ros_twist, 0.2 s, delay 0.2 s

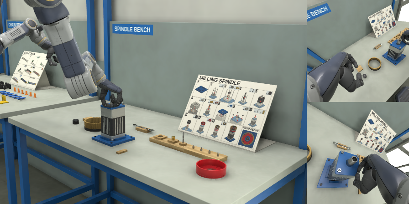R 480 -33 1008, 0 0 -100, 93 -37 0, 0, tips 18 35 106, 18 57 107, 7 44 69, -10 40 61, -21 40 55. L 462 352 1152, -8 -33 -94, -97 25 -1, 8, tips 18 -30 106, 18 -64 108, 6 -43 74, -10 -40 66, -21 -39 59. Base. Camera -478 -1222 1382, 70 68 -22, 70 -71 1

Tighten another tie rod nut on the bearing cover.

right_twist: {linear: {x: -0.005, y: 0.006, z: 0.000}, angular: {x: 0.00, y: -0.01, z: -1.58}}
right_gripper: {position: 0.001}
right_thumb: {thumb_x: 0.000, thumb_y: 0.000, thumb_z: 0.000}
right_index: {index_x: 0.000, index_y: 0.000, index_z: 0.000}
right_middle: {middle_x: 0.000, middle_y: 0.000, middle_z: -0.009}
right_ring: {ring_x: -0.005, ring_y: 0.004, ring_z: -0.008}
right_little: {little_x: -0.001, little_y: 0.004, little_z: -0.006}
left_twist: {linear: {x: 0.000, y: 0.000, z: 0.000}, angular: {x: 0.00, y: 0.00, z: 0.00}}
left_gripper: {position: 0.009}
left_thumb: {thumb_x: 0.000, thumb_y: 0.000, thumb_z: 0.000}
left_index: {index_x: 0.000, index_y: 0.000, index_z: 0.000}
left_middle: {middle_x: 0.000, middle_y: 0.000, middle_z: 0.000}
left_ring: {ring_x: 0.000, ring_y: 0.000, ring_z: 0.000}
left_little: {little_x: 0.000, little_y: 0.000, little_z: 0.000}
cmd_vel: {linear: {x: 0.000, y: 0.000}, angular: {z: 0.00}}
